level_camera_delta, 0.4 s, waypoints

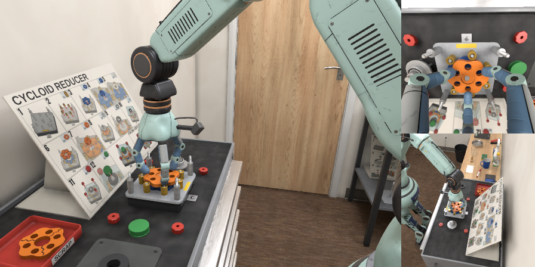R -93 352 639, 0 100 0, -70 0 -72, 58, tips 0 -35 145, 33 19 146, -33 19 146. Base. Camera 1380, 0 37 93, 100 0 0

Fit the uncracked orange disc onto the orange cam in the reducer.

R500501500500500500510t500488501i508505501m493505501 B500500500
